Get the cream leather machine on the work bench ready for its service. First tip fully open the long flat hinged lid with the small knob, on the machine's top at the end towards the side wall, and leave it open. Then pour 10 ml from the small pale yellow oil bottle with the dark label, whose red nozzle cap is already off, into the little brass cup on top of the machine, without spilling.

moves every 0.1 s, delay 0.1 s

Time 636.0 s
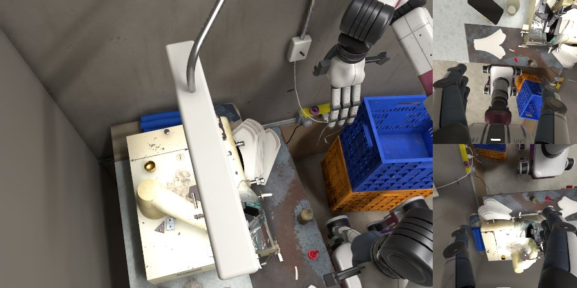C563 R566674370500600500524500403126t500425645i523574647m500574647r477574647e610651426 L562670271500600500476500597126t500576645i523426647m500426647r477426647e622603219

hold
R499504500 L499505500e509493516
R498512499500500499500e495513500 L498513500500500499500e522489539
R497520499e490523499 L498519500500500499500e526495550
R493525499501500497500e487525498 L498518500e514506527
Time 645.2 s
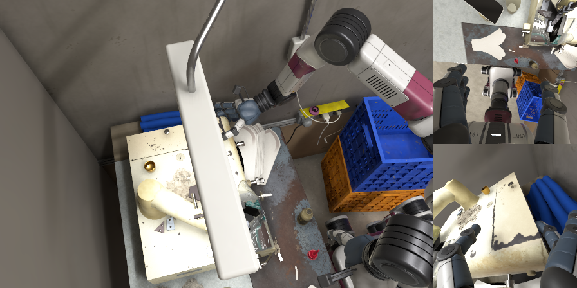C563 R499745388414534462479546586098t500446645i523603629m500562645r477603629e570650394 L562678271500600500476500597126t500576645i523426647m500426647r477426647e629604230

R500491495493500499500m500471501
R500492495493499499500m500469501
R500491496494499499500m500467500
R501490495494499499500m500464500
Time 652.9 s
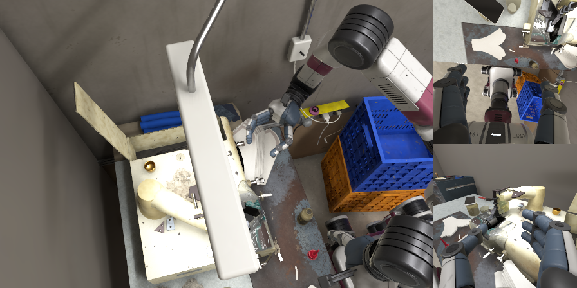C563 R533720359444519420418497557061t500460645i523538647m500538647r477538647e570634377 L562678271500600500476500597126t500576645i523426647m500426647r477426647e628604230

R550526474502489498500
R549527474503489497500
R547527475503489497500
R544527477502490498500e487527502
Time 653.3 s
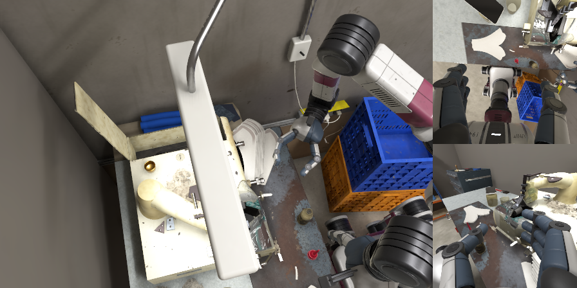C563 R554730348456523413410498544060t500460645i523538647m500538647r477538647e566641378 L562678271500600500476500597126t500576645i523426647m500426647r477426647e628604230

R537529481502491498500e487531503
R526533487502493498500e488534505
R515535493501494498500e491535508
R507536497501495499500e492534506
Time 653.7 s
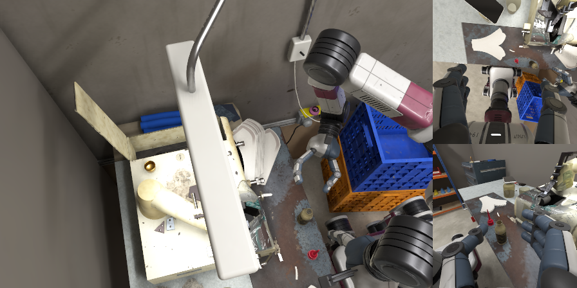C563 R570743340467526409406499534060t500460645i523538647m500538647r477538647e561654380 L562678271500600500476500597126t500576645i523426647m500426647r477426647e628604230

R502533499501496499500e494531504
R501525500e496522503
R500515500501499500500e498513501
R500506500
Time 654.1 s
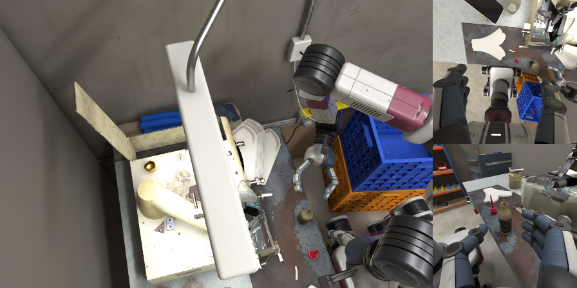C563 R572756339473527408404500528060t500460645i523538647m500538647r477538647e559667383 L562678271500600500476500597126t500576645i523426647m500426647r477426647e629604230

hold
hold
R499504496
R498508491
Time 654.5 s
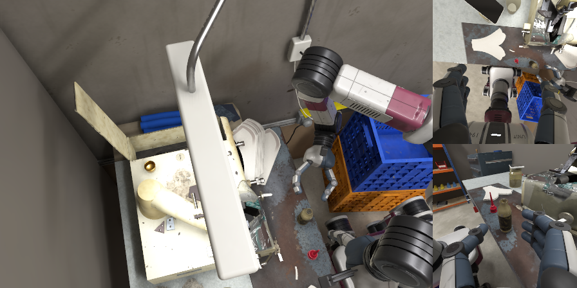C563 R572758339473527408404499528060t500460645i523538647m500538647r477538647e559668383 L562678271500600500476500597126t500576645i523426647m500426647r477426647e629604230

R496512485
R495514482
R495513481
R496510482t500504500i500496500m500496500r500496500
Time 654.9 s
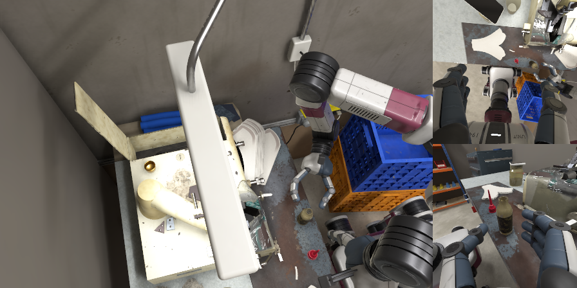C563 R570763333473527408404500528060t500460645i523538647m500538647r477538647e558673382 L562678271500600500476500597126t500576645i523426647m500426647r477426647e629604230

R496508484t500505500i500495500m500495500r500495500
R496506486t500501500i500499500m500499500r500499500e495505490
R497503489t500505500i500498500m500498500r500498500
R498502493t500502500i500498500m500498500
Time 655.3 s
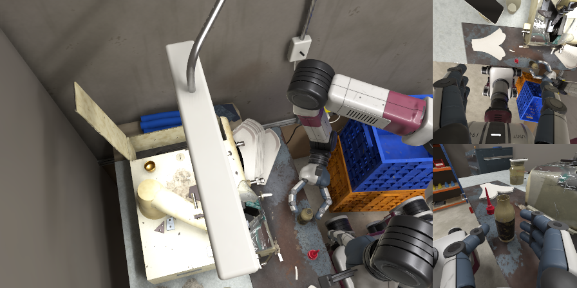C563 R569766326473527408404499528054t500463645i523535647m500535647r477535647e556676379 L562678271500600500476500597126t500576645i523426647m500426647r477426647e629604230

R499500497t500504500r500498500
Rt500501500i500499500m500499500r500499500
hold
Rt500504500i500496500m500495500r500496500
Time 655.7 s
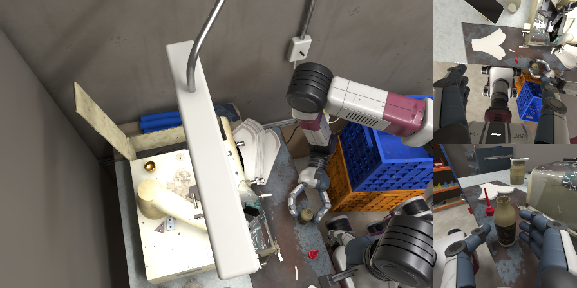C563 R568766324473527408404499528050t500466645i523534647m500534647r477534647e555676377 L562678271500600500476500597126t500576645i523426647m500426647r477426647e629604230

Rt500505500i500495500r500495500
R500500500t500505500i500495500m500495500r500495500
Rt500506500i500495500m500494500r500495500
Rt500506500i500495500m500494500r500495500
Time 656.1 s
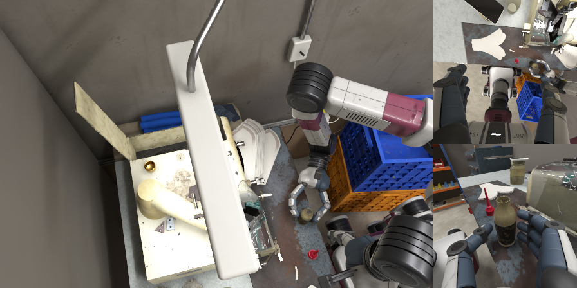C563 R568767324473527408404500528042t500469645i523530647m500529647r477529647e555676377 L562678271500600500476500597126t500576645i523426647m500426647r477426647e629604230

Rt500506500i500495500m500494500r500495500
Rt500506500i500495500m500494500r500495500
Rt500501500i500495500m500499500r500495500
Ri500498500r500499500
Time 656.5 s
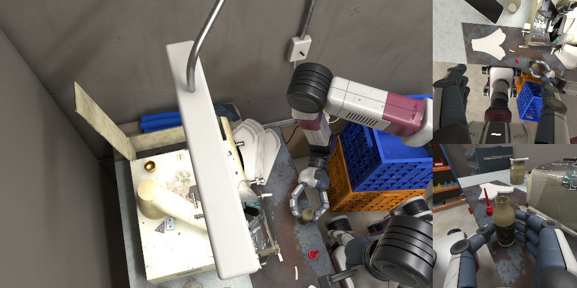C563 R568767324473527408404500528032t500474646i523524647m500524647r477524647e555676377 L562678271500600500476500597126t500576645i523426647m500426647r477426647e629604230

Rt500506498i500498499m500496499r500498499
Rt500511497i500497499m500494498r500497499
Rt500514496i500495499m500493498r500495499
Ri500495498r500494498
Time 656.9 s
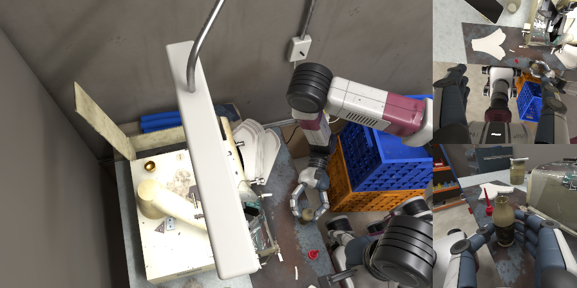C563 R568767324473527408404500528031t500474645i523523647m500523647r477523647e555676377 L562678271500600500476500597126t500576645i523426647m500426647r477426647e629604230

Rm500493498
hold
hold
R500496500
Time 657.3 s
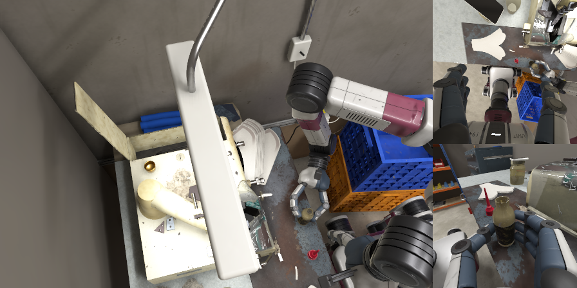C563 R568767324473527408404500528030t500475645i523523646m500523647r477523646e555676377 L562678271500600500476500597126t500576645i523426647m500426647r477426647e629604230

R501491501
R501482502
R501472505501500500500
R499463509502501501500e507458497
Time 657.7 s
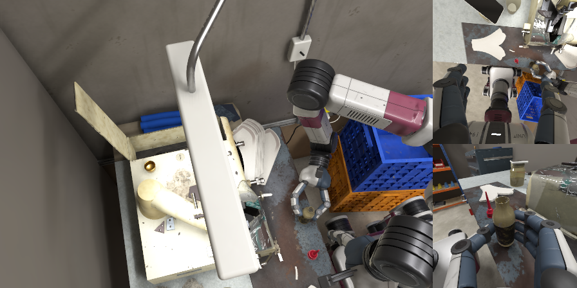C563 R568763325473528408404499528030t500475645i523523646m500523647r477523646e556672378 L562678271500600500476500597126t500576645i523426647m500426647r477426647e629604230

R496458514503501502500e510451493
R492457517503501503500e513448491
R487458519504501503500
R477465521504502503500
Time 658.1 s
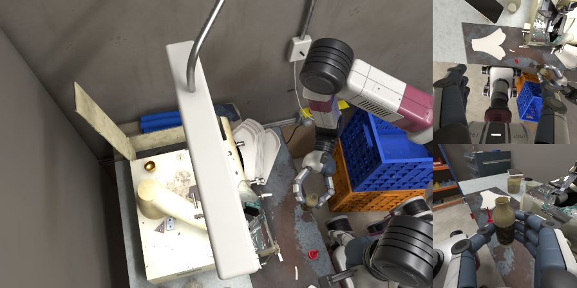C563 R566746330471531410404496529030t500475645i523523646m500523647r477523646e560652375 L562678271500600500476500597126t500576645i523426647m500426647r477426647e628604230

R469473522505502504500
R461481523505502504500e511476488
R456485524506502504500e507484487
R454487524506503505500e505488490
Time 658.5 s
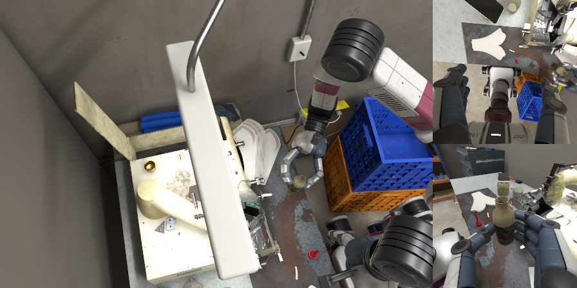C563 R554733340467536413406489531030t500475645i523523646m500523647r477523646e567636370 L562678271500600500476500597126t500576645i523426647m500426647r477426647e628604230

R454487523506503505500
R454488524506503504500
R453489524506503504500
R452490523507504505500e498501495
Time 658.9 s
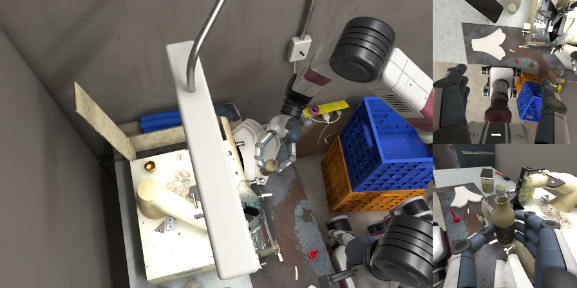C563 R534728350462542418408480532030t500475645i523523646m500523647r477523646e569631367 L562678271500600500476500597126t500576645i523426647m500426647r477426647e629604230

R452491522508504506500e496504495
R452494520509504507500e494507496
R451498520510504507500e493508495
R450500518511505508500e491511494
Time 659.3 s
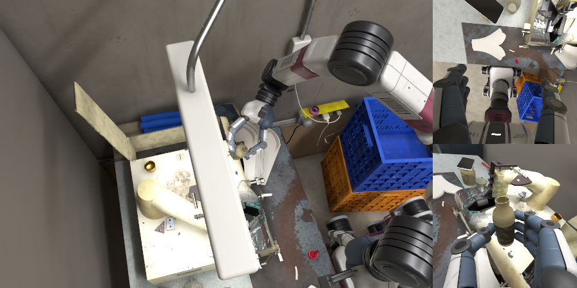C563 R513724360455548424411469534030t500475645i523523646m500523647r477523646e568633365 L562678271500600500476500597126t500576645i523426647m500426647r477426647e629604230

R450502517512506508500e490513494
R449503517512506509500e490514494
R450503517512505509500e489517495 Le500500499
R451504516512505508500
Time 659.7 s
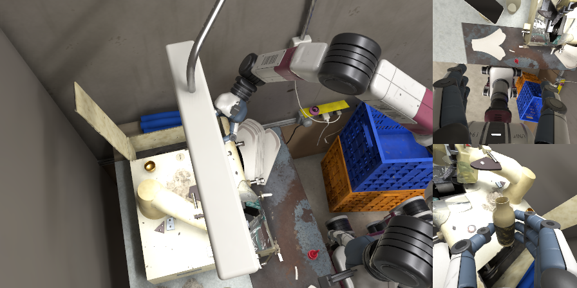C563 R491724368445553436418454533030t500475645i523523646m500523647r477523646e563638363 L562678271500600500476500597126t500576645i523426647m500426647r477426647e629604230

R452505513512505508500
R457507508511505508500
R461509503509505507500
R465512498507504505500e489524491
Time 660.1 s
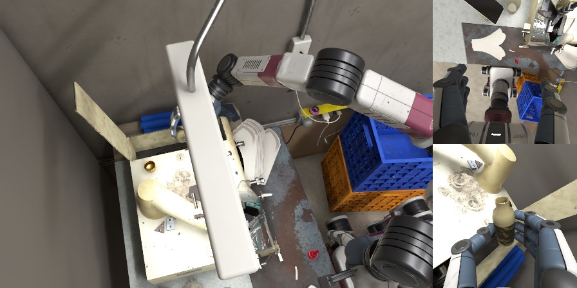C563 R471725373435556449425440528030t500475645i523523646m500523647r477523646e559646362 L562678271500600500476500597126t500576645i523426647m500426647r477426647e628604230

R468514494506503504500
R469514492506503504500
R470514493506503505500
R471514493506503504500
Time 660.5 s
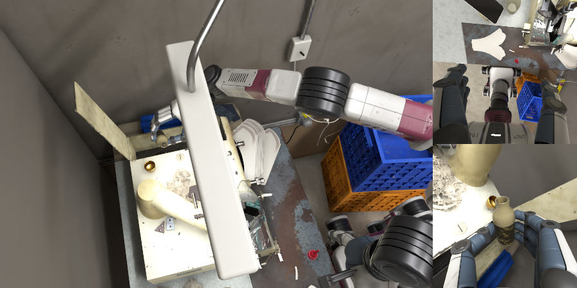C563 R457730372430556457431433526030t500475645i523523646m500523647r477523646e555656358 L562678271500600500476500597126t500576645i523426647m500426647r477426647e628604230

R473513493506503504500
R479510494504502503500
R487507497502501502500
hold
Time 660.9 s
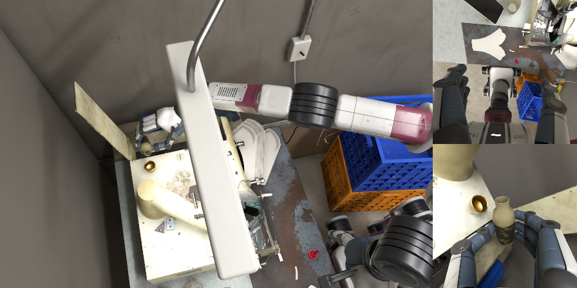C563 R445734369425556464435427522030t500475645i523523646m500523647r477523646e552666357 L562678271500600500476500597126t500576645i523426647m500426647r477426647e628604230

R499502500
R500501500
hold
hold
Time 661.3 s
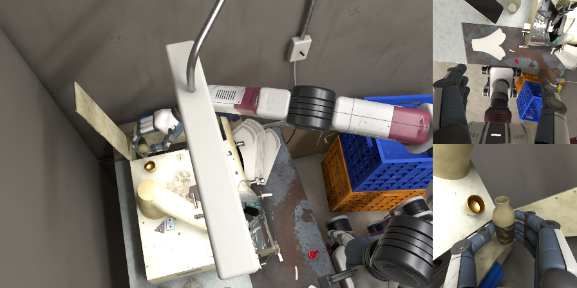C563 R444735368425555464436427522030t500475645i523523646m500523647r477523646e552668357 L562678271500600500476500597126t500576645i523426647m500426647r477426647e628604230

hold
R500501500503500501500
R500503500505500502500
R500505499509501504500e498497488
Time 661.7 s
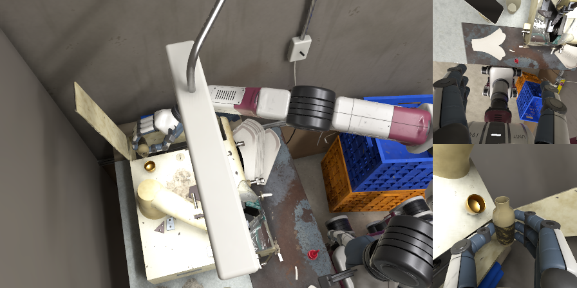C563 R444735369424555465436426521030t500475645i523523646m500523647r477523646e552668357 L562678271500600500476500597126t500576645i523426647m500426647r477426647e628604230

R500506499512501505500e499496483
R501505498514500506500
R501503498515500506500
R501501499514501506500
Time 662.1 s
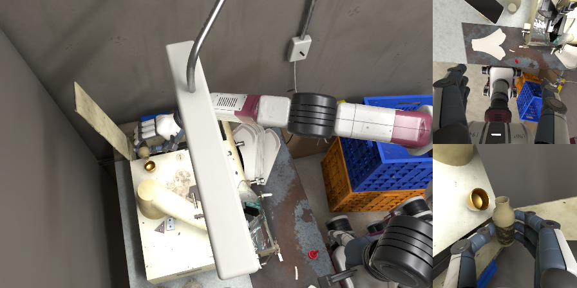C563 R444738368420555474442419509030t500475645i523523646m500523647r477523646e552666351 L562678271500600500476500597126t500576645i523426647m500426647r477426647e628604230

R501499500513501506500
R500498500510500504500
R500498500507500503500
hold
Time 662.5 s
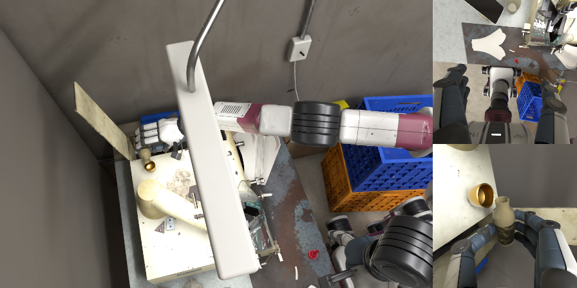C563 R444737368416552485448415493030t500475645i523523646m500523647r477523646e552664345 L562678271500600500476500597126t500576645i523426647m500426647r477426647e628604230

hold
hold
hold
hold
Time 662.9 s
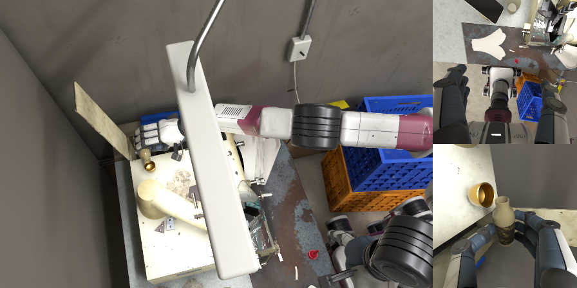C563 R444737368415551486449414491030t500475645i523523646m500523647r477523646e552664344 L562678271500600500476500597126t500576645i523426647m500426647r477426647e628604230

R501499500502500501500
R501498501503500501500
R501498500503500501500
R501499500503500501500
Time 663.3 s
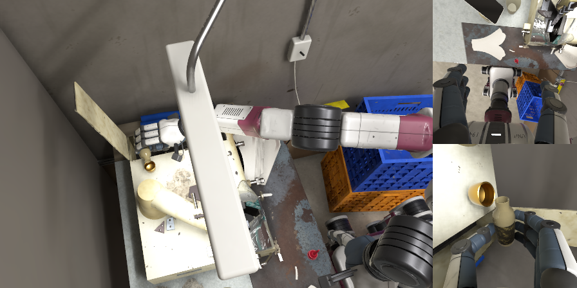C563 R444737369415551487450414489030t500475645i523523646m500523647r477523646e552664343 L562678271500600500476500597126t500576645i523426647m500426647r477426647e628604230

hold
R500500500
hold
hold
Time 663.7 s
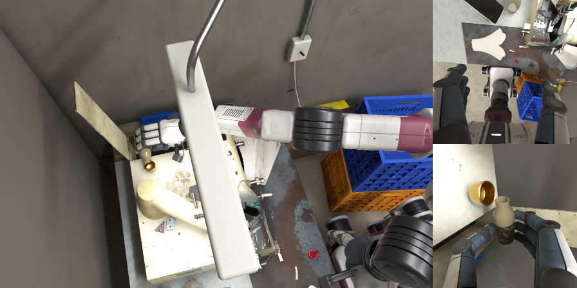C563 R445737369414550489451414487030t500475645i523523646m500523647r477523646e552664342 L562678271500600500476500597126t500576645i523426647m500426647r477426647e628604230

hold
hold
R500500500501500501500
R499499499503500502500
